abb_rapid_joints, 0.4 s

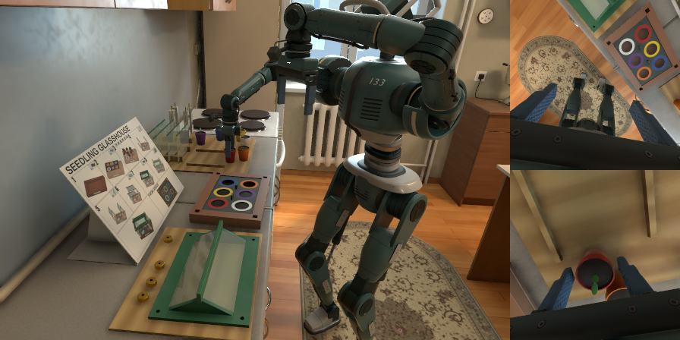R joints 99 86 -119 108 -96 71 61, 360 -445 57, 1 0 -100, -61 -79 -1, 66. L joints 126 21 -97 90 -57 97 -111, 413 53 378, 0 0 -100, 0 -100 0, 110. Torso joints 443. Base. Camera 940 757 596, -46 -78 -42, -87 50 2
T_ROB_R: MoveAbsJ [99.2,86.1,-119.0,108.2,-96.0,70.6,60.6], vmax, fine, tool0;
T_ROB_R: g_MoveTo 65.8;
T_ROB_L: MoveAbsJ [125.9,21.5,-96.6,90.3,-56.6,96.7,-111.0], vmax, fine, tool0;
T_ROB_L: g_MoveTo 110.0;
Set_torso [442.9];
Set_base [0.0,0.0,0.0];

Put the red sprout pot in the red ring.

T_ROB_R: g_MoveTo 44.8;
Set_base [0.0,0.1,0.0];
